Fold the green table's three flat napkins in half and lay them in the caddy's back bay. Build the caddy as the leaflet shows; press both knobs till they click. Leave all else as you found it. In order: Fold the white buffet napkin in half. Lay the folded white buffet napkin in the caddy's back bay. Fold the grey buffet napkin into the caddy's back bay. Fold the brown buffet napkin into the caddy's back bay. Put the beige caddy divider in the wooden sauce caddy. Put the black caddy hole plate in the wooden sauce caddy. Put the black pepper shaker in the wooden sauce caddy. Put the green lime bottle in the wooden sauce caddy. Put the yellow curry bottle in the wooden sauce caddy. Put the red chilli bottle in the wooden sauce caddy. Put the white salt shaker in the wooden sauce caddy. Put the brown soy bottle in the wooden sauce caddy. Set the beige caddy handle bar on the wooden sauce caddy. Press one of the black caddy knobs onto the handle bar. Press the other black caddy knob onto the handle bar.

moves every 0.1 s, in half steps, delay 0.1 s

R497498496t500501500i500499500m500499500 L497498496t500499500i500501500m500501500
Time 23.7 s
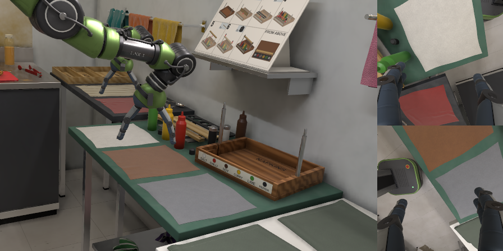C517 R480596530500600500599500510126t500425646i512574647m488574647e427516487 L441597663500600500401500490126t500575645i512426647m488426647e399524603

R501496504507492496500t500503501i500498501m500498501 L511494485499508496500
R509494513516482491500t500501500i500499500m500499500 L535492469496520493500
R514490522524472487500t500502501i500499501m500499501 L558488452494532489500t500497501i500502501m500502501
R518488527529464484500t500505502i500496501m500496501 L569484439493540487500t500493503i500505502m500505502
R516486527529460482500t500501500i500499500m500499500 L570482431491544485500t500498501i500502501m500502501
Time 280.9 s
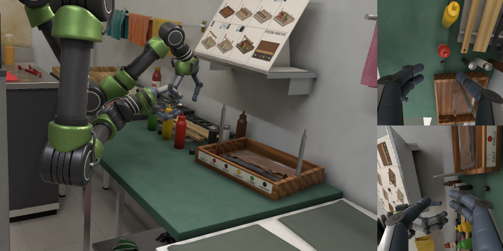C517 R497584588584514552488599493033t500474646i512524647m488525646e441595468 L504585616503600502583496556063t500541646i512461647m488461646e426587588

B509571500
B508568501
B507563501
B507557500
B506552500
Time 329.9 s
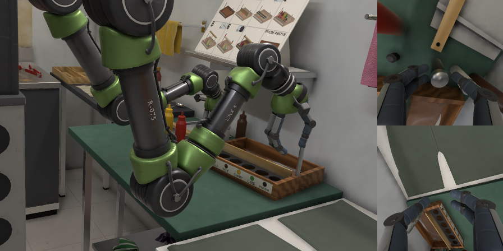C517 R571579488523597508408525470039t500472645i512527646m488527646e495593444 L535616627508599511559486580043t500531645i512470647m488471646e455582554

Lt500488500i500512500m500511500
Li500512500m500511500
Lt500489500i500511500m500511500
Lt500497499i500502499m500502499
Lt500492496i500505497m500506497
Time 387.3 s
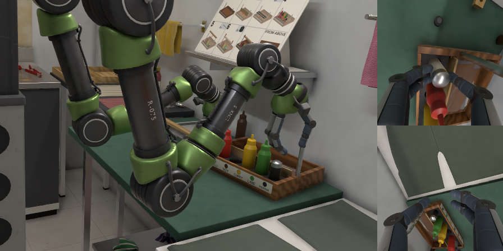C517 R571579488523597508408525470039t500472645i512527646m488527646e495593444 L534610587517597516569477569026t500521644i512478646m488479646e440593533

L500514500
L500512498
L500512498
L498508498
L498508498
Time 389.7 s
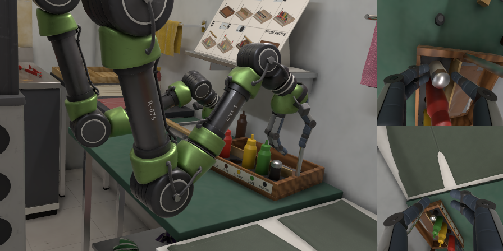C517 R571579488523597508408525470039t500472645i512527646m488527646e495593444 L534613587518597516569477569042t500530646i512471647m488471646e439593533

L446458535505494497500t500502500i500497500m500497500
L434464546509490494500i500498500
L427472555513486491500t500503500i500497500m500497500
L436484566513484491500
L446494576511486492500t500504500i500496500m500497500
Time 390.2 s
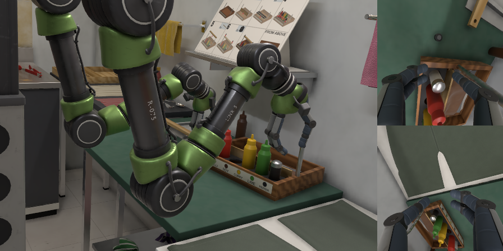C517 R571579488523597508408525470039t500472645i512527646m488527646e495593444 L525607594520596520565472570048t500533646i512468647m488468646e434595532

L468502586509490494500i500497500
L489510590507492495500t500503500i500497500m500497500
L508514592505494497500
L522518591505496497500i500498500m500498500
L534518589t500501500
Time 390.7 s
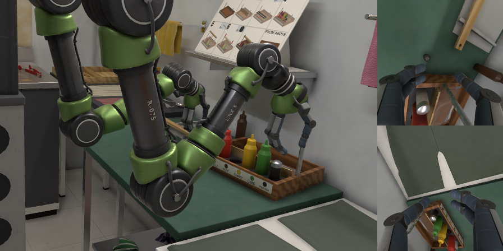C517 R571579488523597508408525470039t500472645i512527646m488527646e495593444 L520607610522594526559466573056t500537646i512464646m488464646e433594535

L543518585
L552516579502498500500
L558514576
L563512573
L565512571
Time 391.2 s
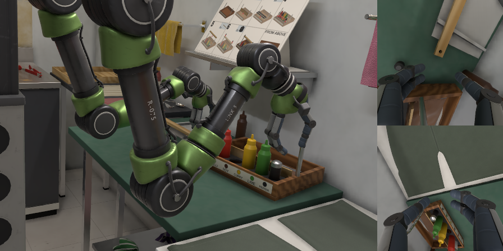C517 R571579488523597508408525470039t500472645i512527646m488527646e495593444 L528611626522593528558464574058t500538646i512463646m488464646e442590545

L569510568
L570510564
L575508560
L575508559
L571506557
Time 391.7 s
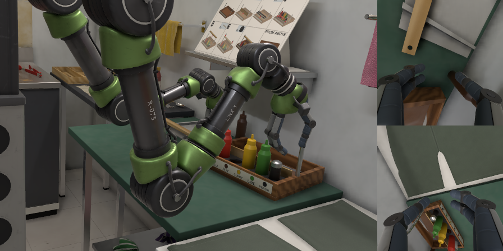C517 R571579488523597508408525470039t500472645i512527646m488527646e495593444 L542614640522593528558465574058t500538646i512463646m488464646e455582555

L560504557
L551502551
L543498540
L541498522
L538496505
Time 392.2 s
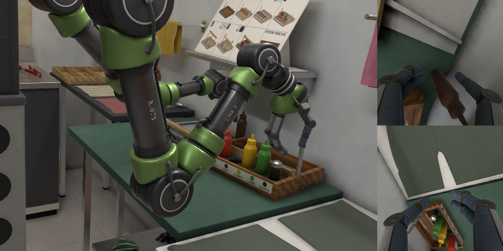C517 R571579488523597508408525470039t500472645i512527646m488527646e495593444 L554615650522593528558464574058t500538646i512463646m488464646e466570565

L538496486
L536496477
L533498473
L530498476
L521496482
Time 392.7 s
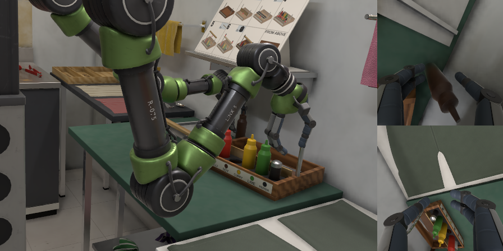C517 R571579488523597508408525470039t500472645i512527646m488527646e495593444 L562615649522593528558464574058t500538646i512463646m488464646e471565566

L515498485
hold
hold
hold
hold
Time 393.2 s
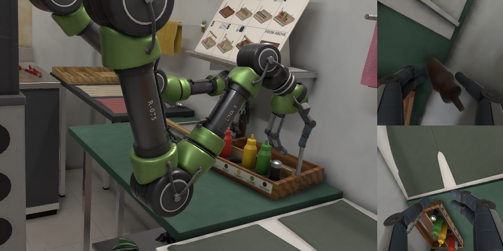C517 R571579488523597508408525470039t500472645i512527646m488527646e495593444 L565615647522593528558464573058t500538646i512463646m488464646e473564566

Lt500496500i500504500m500504500
Lt500488500i500512500m500512500
Lt500488500i500512500
Lt500488500i500512500m500512500
Lt500499500i500500499m500501500
Lt500495498i500502499m500503499
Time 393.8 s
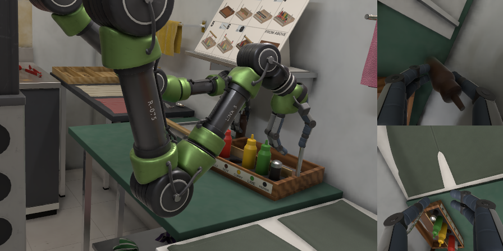C517 R571579488523597508408525470039t500472645i512527646m488527646e495593444 L565615647522593528557464573038t500528646i512473647m488473647e473564566

Lt500490496i500506498m500507498
Lt500488496i500509498m500509497
Lt500488496i500511497m500512497
Lt500489497
hold
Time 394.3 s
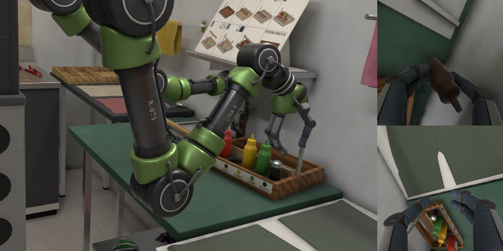C517 R571579488523597508408525470039t500472645i512527646m488527646e495593444 L565615647522593528558464574036t500525644i512473646m488473646e473563566

Li500511498
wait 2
L497492496
L495490495
L485486489
L471488479
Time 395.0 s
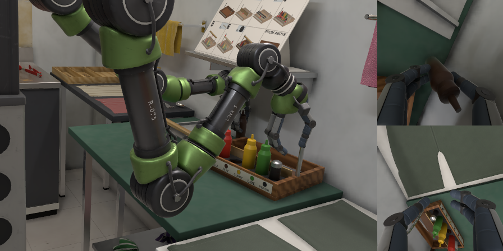C517 R571579488523597508408525470039t500472645i512527646m488527646e495593444 L565614647522593528557464574035t500525645i512473647m488473646e473564566

L448490463500498500500
L426488447500496500500
L412484436
L407480431
L407472431
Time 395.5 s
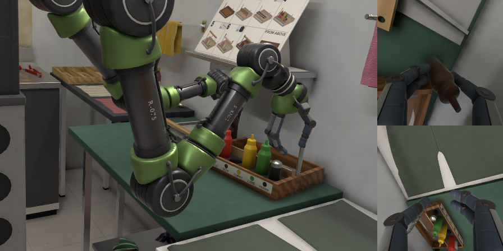C517 R571579488523597508408524470039t500472645i512527646m488527646e495593444 L554612639522593529556464574035t500525645i512473647m488473646e464575559

L409466432
L409462432
L411458432500498500500
L413456430
L415454429500496500500
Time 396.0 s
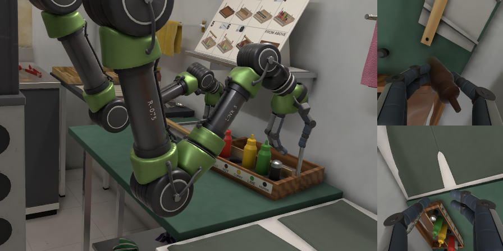C517 R571579488523597508408524470039t500472645i512527646m488527646e495593444 L536606626522593529556463575035t500525645i512473647m488473646e450587548

L416458425
L419464420
L426472413498502502500
L433476407498504502500
L443480399498508502500
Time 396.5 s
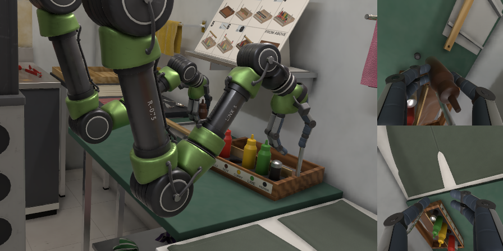C517 R571579488523597508408525470039t500472645i512527646m488527646e495593444 L521599611522593529555463575035t500525645i512473647m488473646e438593538

L455482395500508500500
L478486390500510500500
L500490388500512500500
L521492388500512500500
L533494387498514500500
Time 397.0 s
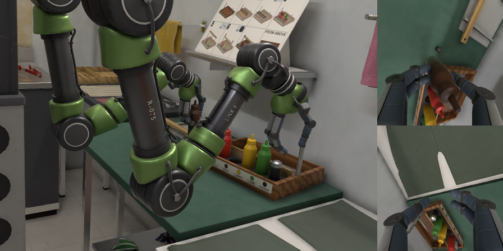C517 R570579488523597508408525470039t500472645i512527646m488527646e495593444 L515596591524593528559463571035t500525645i512473647m488473646e427596529

L539496390498512500500
L546496393498512500500
L555496397500512500500
L565496406500512500500
L577498417500512500500
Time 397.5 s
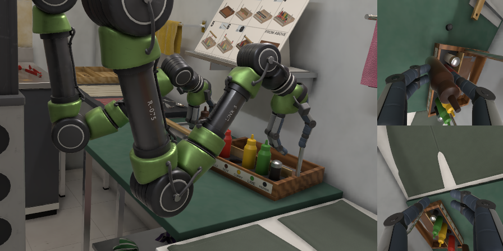C517 R571579488523597508408525470039t500472645i512527646m488527646e495593444 L523596573525593526565464567035t500525645i512473647m488473646e427596526

L586500432498510500500
L597500462500508500500
L598502493
L588508521500504498500
L572514535
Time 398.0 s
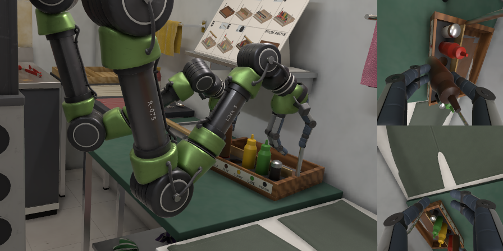C517 R571579488523597508408525470039t500472645i512527646m488527646e495593444 L541596562526593525569464563035t500525645i512473647m488473646e439594526

L547522533
L529524523
L513518514
hold
hold
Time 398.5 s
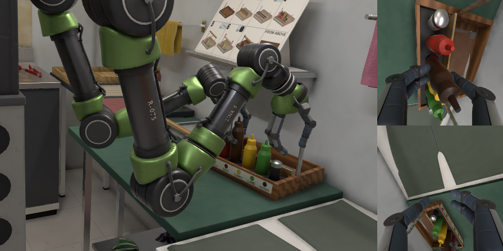C517 R571579488523597508408525470039t500472645i512527646m488527646e495593444 L550600567527593524569464562035t500525645i512473647m488473646e446592528

Lt500490498i500511497m500512497
L498498498
hold
hold
L502498502497500505500
L505500507494500509500
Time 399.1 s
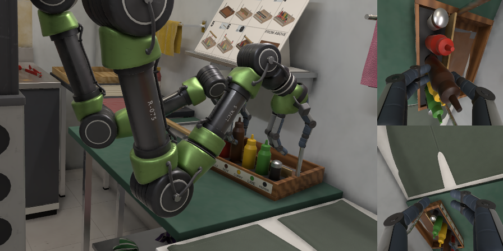C517 R571579488523597508408525470039t500472645i512527646m488527646e495593444 L550601567527593524569464562035t500526645i512474646m488474646e446592528

L508500511491500514500
L508504509
L503508504495500507500
L500510500
L498514498
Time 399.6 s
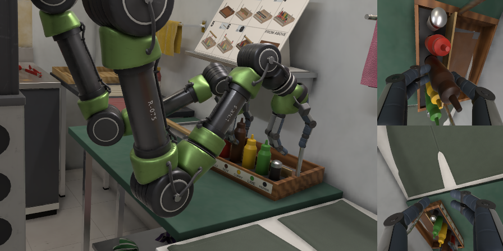C517 R571579488523597508408524470039t500472645i512527646m488527646e495593444 L551602568521596520571471564035t500526645i512474646m488474646e450590529

L498514498
L498514500
L498514500
L498514500
L498514500
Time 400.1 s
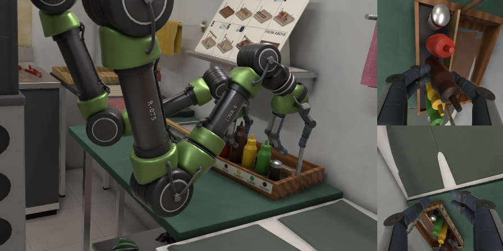C517 R571579488523597508408525470039t500472645i512527646m488527646e495593444 L551605568521596520571471564035t500526645i512474646m488474646e449590529

L498514498
L498514498
L498514498
L498514500
L498514500
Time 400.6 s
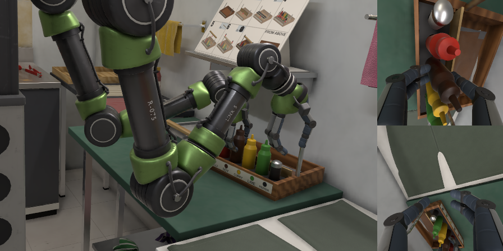C517 R571579488523597508408525470039t500472645i512527646m488527646e495593444 L551608568521596520571471564035t500526645i512474646m488474646e448591529

L496514501
L496510499
L498508498
L498506498
hold
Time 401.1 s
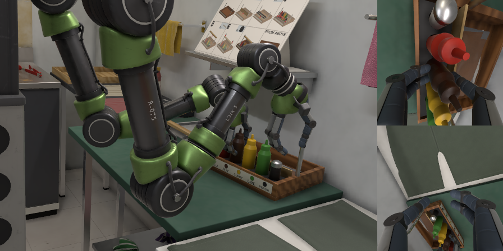C517 R571579488523597508408525470039t500472645i512527646m488527646e495593444 L551611568521596520571471564035t500526645i512474646m488474646e447591529

L498502500
L498500500
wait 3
Lt500491498i500509497m500510497
Lt500496499i500504499m500504499
Lt500501500i500499500m500499500
Lt500502500i500498500m500498500
Lt500503500i500497500m500497500
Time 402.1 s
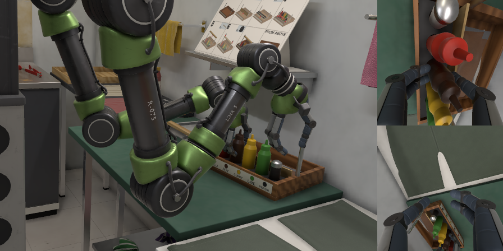C517 R571579488523597508408525470039t500472645i512527646m488527646e495593444 L551611568521596520571471564037t500527645i512473646m488473646e447591529

Lt500504500i500496500m500496500
Lt500506500i500494500m500494500
Lt500505500m500495500
Lt500504500m500497500
hold
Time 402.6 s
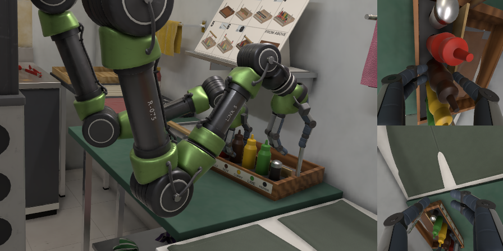C517 R571579488523597508408525470039t500472645i512527646m488527646e495593444 L551612568521596520571471564048t500532645i512468646m488468646e447591529

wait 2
L498488498
L498476498
L498458498
L498444498t500499500i500501500m500501500
L498436492
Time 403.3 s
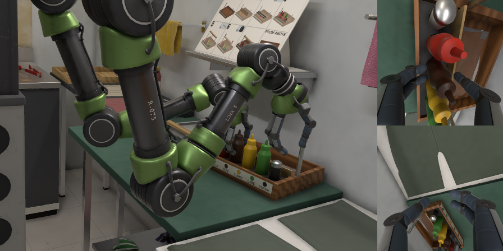C517 R571579488523597508408525470039t500472645i512527646m488527646e495593444 L551609568521596520571471564052t500535645i512466646m488466646e448591529

L499434486502500498500t500497500i500503500m500503500
L503440473503500495500t500497500m500502500
L504450460507500493500i500503500m500503500
L496470448512500487500t500495500i500505500m500505500
L483492444517500482500i500505500
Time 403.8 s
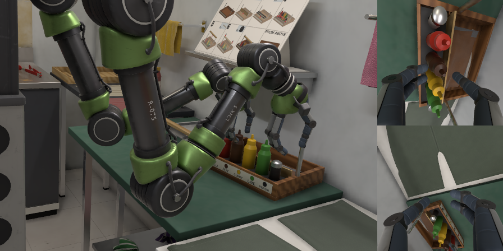C517 R571579488523597508408525470039t500472645i512527646m488527646e495593444 L552597565523595521571469563047t500532645i512469646m488468646e451590528

L471516449520500478500t500495500i500505500m500505500
L469532457520500476500t500495500i500505500m500505500
L473548469518500478500t500495500i500505500m500504500
L480558482515502481500t500496500i500505500m500504500
L488566490512502487500t500496500i500504500m500504500
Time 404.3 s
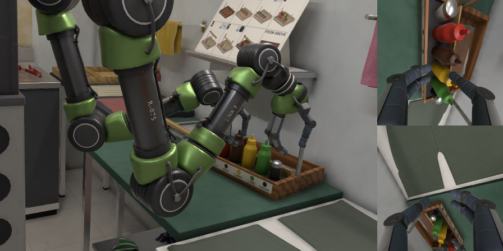C517 R571579487523597508408525470039t500472645i512527646m488527646e495593444 L548600556535588532565453559032t500525645i512476646m488475646e438594523

L495570495506502491500t500498500i500501500m500501500
L498570498503500495500t500494498i500504499m500504499
L500566500t500499500i500501500m500501500
L500548500t500496499i500504499m500504499
Lt500501500i500500501m500500501
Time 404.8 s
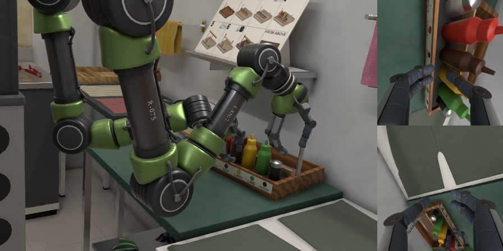C517 R571579488523597508408525470039t500472645i512527646m488527646e495593444 L547613555540584536563446556022t500519644i512481646m488480646e430596523

L498510500t500502501i500499501m500500501
hold
Li500499500
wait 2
L498504498
L498508498
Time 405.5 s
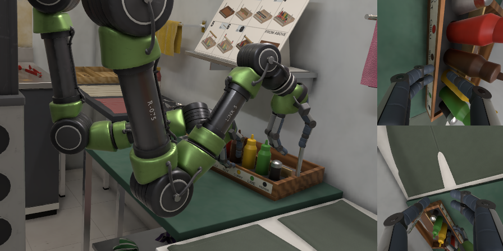C517 R571579488523597508408525470039t500472645i512527646m488527646e495593444 L547616555540584536562446556024t500521646i512480647m488480647e429596523

L498512498
L498514500502500500500
L500514500
L500516500
L500516500
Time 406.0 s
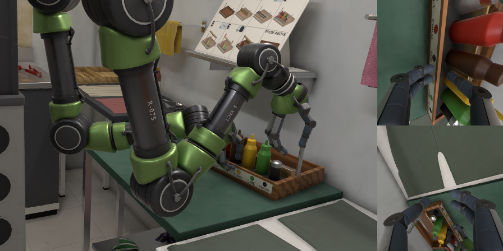C517 R571579488523597508408525470039t500472645i512527646m488527646e495593444 L547618555540584537562446556024t500521646i512480647m488480647e429596523

L498516500
L498512500
hold
hold
L498500498
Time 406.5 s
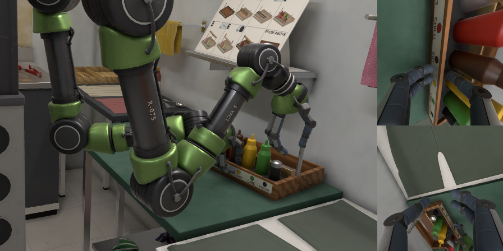C517 R571579488523597508408525470039t500472645i512527646m488527646e495593444 L548621555540584537562445556024t500521646i512480647m488480647e428596523

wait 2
Lt500495500i500505500m500506500
L498500500
Lt500495500i500505500m500506500
Lt500495500i500505500m500506500
Lt500495500i500505500m500506500
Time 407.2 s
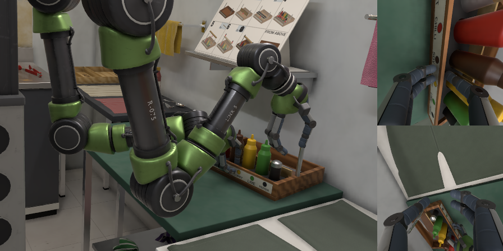C517 R571579488523597508408525470039t500472645i512527646m488527646e495593444 L547622555540584537562445556015t500517646i512484647m488485647e428596523

Lt500499500i500505500m500506500
Lt500498499i500501499m500502499
Lt500492497i500505498m500506497
Lt500486494i500508496m500510495
Lt500482492i500511495m500514494
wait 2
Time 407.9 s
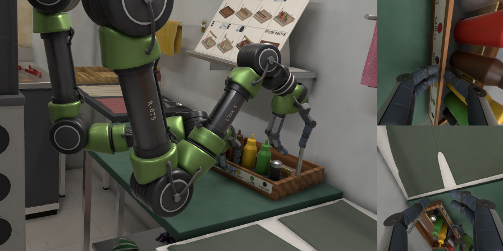C517 R571579488523597508408525470039t500472645i512527646m488527646e495593444 L547622555540584537563446556008t500514645i512489646m488489647e428596523

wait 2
L498498498
L495498495
L493498493
L490498490
L487498486
L484498483t500483492i500508497m500512495
L482498481i500506498m500509496
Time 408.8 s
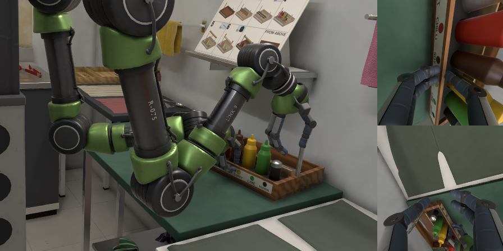C517 R571579488523597508408524470039t500472645i512527646m488527646e495593444 L547622555540584537562446556007t500516646i512493644m488492646e428596523

L480498480i500502500m500506497
L479498478m500504499
L479498478i500504498m500506497
L479498478
L479498478
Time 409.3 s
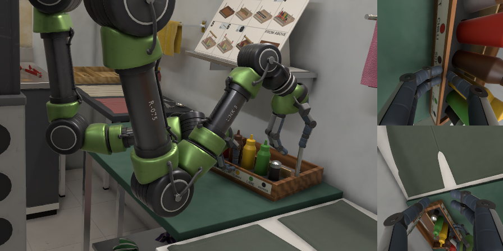C517 R571579488523597508408524470039t500472645i512527646m488527646e495593444 L545622553540584537562445556005t500518647i512496643m488496644e426596522

L479500478
L477502478m500503499
L480510484t500486495i500499501m500499501
L480508482t500483493i500499501m500499501
L482508481t500481492i500501500
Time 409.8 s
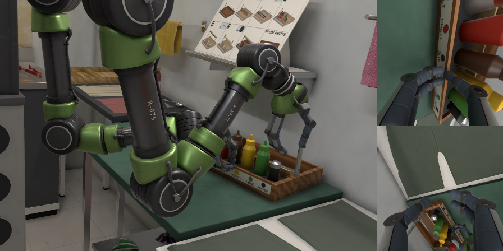C517 R571579488523597508408524470039t500472645i512527646m488527646e495593444 L543621550541583537562444556001t500517647i512498642m488500642e424597522

Lt500479490m500501499
Lt500477490
hold
L498498498500500500500
hold
hold
